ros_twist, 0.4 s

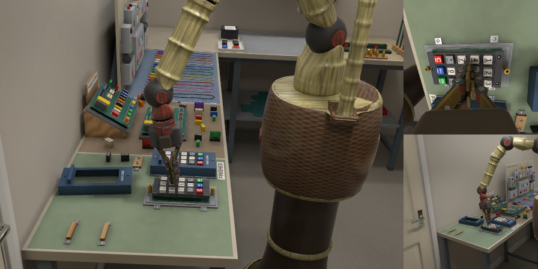R 465 309 73, -17 -2 -99, 98 10 -17, 0. Base. Camera 284 1449 797, 8 -89 -44, -99 -11 5

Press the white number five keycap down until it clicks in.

twist: {linear: {x: 0.001, y: -0.021, z: -0.046}, angular: {x: 0.00, y: 0.00, z: 0.00}}
gripper: {position: 0.000}
cmd_vel: {linear: {x: 0.000, y: 0.000}, angular: {z: 0.000}}
